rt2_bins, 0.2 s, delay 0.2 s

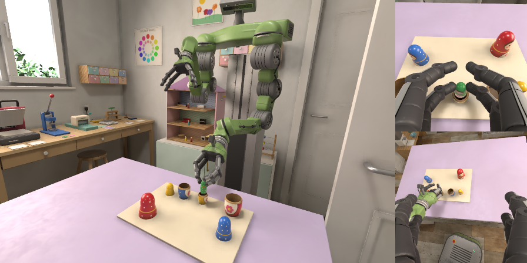R 441 -24 428, 56 34 -75, 36 -92 -14, 126, tips 18 -74 147, 18 74 147, -18 74 147, -18 -74 147. L 548 237 107, 78 20 -60, 25 -97 -1, 12, tips 18 14 146, 18 -14 146, -18 -15 147, -18 15 147. Base. Camera 1012 628 426, -71 -66 -24, -68 73 4

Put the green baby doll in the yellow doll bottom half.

0 128 128 128 128 128 128 0 128 128 128 128 128 128 128 128 128 128 128 128 128 128 120 128 128 128 231 128 128 128 128 128 128 128 128 128 128 127 128 128 128 128
